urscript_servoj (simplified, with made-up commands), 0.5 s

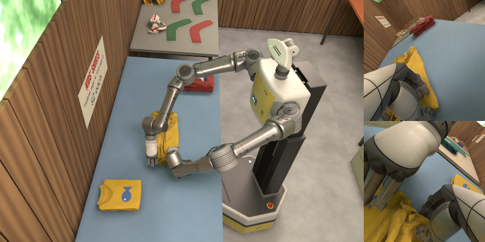R joints 78 23 -95 64 114 -36 -38, 710 14 16, -2 -7 -100, 19 98 -7, 19, tips 16 36 132, 24 69 134, 7 73 134, -11 73 132. L joints 82 37 -124 78 -1 31 66, 595 44 19, -2 -7 -100, 18 98 -7, 26, tips 16 -32 133, 24 -73 135, 6 -74 135, -12 -73 131. Torso joints 743. Base. Camera 877 1109 1590, -19 -64 -74, -97 23 4
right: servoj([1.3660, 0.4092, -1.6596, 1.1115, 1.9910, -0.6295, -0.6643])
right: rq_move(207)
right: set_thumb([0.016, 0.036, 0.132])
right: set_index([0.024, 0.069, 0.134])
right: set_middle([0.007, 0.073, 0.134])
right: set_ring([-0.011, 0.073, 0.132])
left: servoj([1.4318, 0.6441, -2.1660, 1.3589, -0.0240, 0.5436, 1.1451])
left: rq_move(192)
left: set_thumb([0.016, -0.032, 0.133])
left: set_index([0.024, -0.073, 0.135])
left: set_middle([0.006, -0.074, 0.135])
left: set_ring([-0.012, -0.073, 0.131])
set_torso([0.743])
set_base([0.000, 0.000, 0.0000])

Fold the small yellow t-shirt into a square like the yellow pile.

right: servoj([1.3607, 0.4244, -1.6605, 1.1268, 1.9862, -0.6257, -0.6653])
right: rq_move(255)
right: set_thumb([0.021, 0.073, 0.115])
right: set_index([0.022, 0.044, 0.125])
right: set_middle([0.006, 0.057, 0.130])
right: set_ring([-0.011, 0.064, 0.132])
left: servoj([1.4320, 0.6330, -2.1643, 1.3612, -0.0234, 0.5321, 1.1513])
left: rq_move(255)
left: set_thumb([0.021, -0.070, 0.116])
left: set_index([0.022, -0.048, 0.127])
left: set_middle([0.006, -0.059, 0.131])
left: set_ring([-0.012, -0.066, 0.131])
set_base([0.000, 0.000, 0.0003])
